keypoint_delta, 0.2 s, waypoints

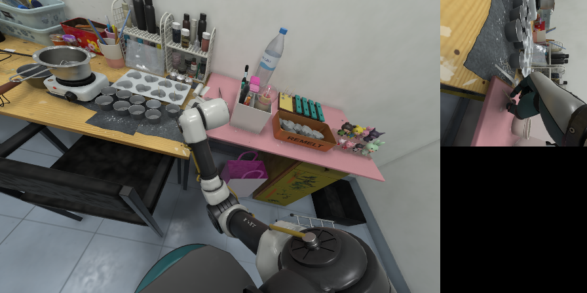R 11 416 460, 34 77 55, -85 0 53, 5, tips 15 32 124, 16 61 125, 6 44 75, -10 40 66, -22 39 60. Base. Head -38 36. Camera 430, 17 78 61, 98 -21 0

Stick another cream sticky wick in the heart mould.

R501500500493502503502501497t500508500i501491500m500500500r500500498l501500499 B500499500
